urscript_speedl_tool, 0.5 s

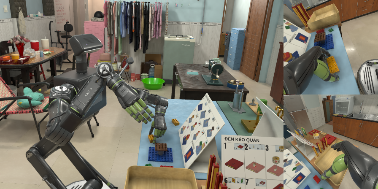R 26 387 909, 62 76 19, 30 0 -95, 96, tips 15 -12 123, 21 106 124, 4 106 125, -13 107 122, -28 104 102. L 81 721 1294, -31 95 -6, -19 0 98, 54, tips 15 0 125, 15 -94 125, 6 -44 74, -10 -40 66, -21 -39 59. Base. Camera 739, 1 33 94, 100 -3 0

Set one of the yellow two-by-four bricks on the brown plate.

speedl(in_tool([0.000, 0.000, 0.000, 0.00, 0.00, 0.00]), a=5) # right
rq_move(0) # right
set_thumb([0.000, 0.000, 0.000]) # right
set_index([0.000, 0.000, 0.000]) # right
set_middle([0.000, 0.000, 0.000]) # right
set_ring([0.000, 0.000, 0.000]) # right
set_little([0.000, 0.000, 0.000]) # right
speedl(in_tool([0.001, 0.000, 0.000, 0.00, 0.00, 0.00]), a=5) # left
rq_move(136) # left
set_thumb([0.000, -0.014, 0.000]) # left
set_index([0.000, 0.015, 0.000]) # left
set_middle([0.000, 0.000, 0.000]) # left
set_ring([0.000, 0.000, 0.000]) # left
set_little([0.000, 0.000, 0.000]) # left
set_base([0.000, 0.000, 0.000])
